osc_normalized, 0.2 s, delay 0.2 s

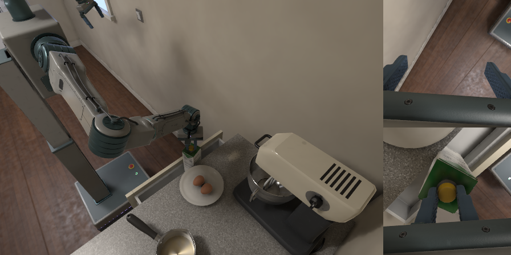R 376 -588 240, -1 0 -100, -77 63 1, 26. L 419 389 540, 26 -9 -96, -86 -47 -19, 110. Camera 13 -1096 1053, 40 55 -74, 78 -63 -4

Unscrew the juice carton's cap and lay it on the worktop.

[0.002, 0.003, 0.014, 0.016, 0.007, 0.630, 0.99, 0.000, 0.000, 0.000, 0.000, 0.000, 0.000, -1.00]
